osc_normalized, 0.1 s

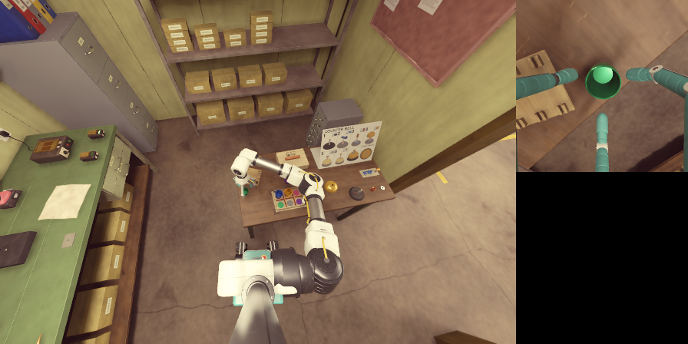R 484 70 899, 0 -1 -100, -41 91 0, 68, tips 0 -40 200, 35 20 199, -35 21 200. Base. Camera 48 -5 1940, 47 -1 -88, -3 -100 0

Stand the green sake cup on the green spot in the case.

[0.000, 0.000, 0.000, 0.000, 0.000, 0.000, 0.21, 0.000, 0.000, 0.000, 0.000, 0.000, 0.000, 0.000, 0.000, 0.000, 0.000, 0.000, 0.000]
